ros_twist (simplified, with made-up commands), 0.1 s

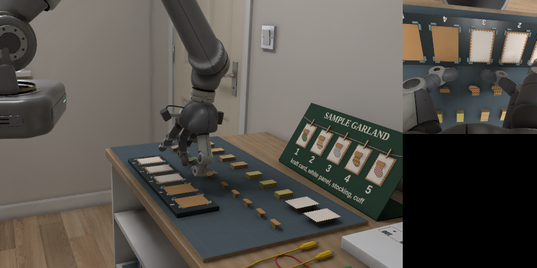R 469 51 53, -15 3 -99, -28 96 7, 42, tips 0 -34 158, 30 123 159, 0 31 161, -30 125 157. Base. Camera 334 -977 427, 15 95 -26, 99 -15 2

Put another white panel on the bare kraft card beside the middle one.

twist: {linear: {x: 0.191, y: -0.137, z: 0.001}, angular: {x: -0.09, y: 0.11, z: 0.00}}
gripper: {position: 0.042}
thumb: {thumb_x: 0.000, thumb_y: 0.000, thumb_z: 0.000}
index: {index_x: 0.000, index_y: 0.000, index_z: 0.000}
middle: {middle_x: 0.000, middle_y: 0.000, middle_z: 0.000}
ring: {ring_x: 0.000, ring_y: 0.000, ring_z: 0.000}
cmd_vel: {linear: {x: 0.000, y: 0.000}, angular: {z: 0.00}}
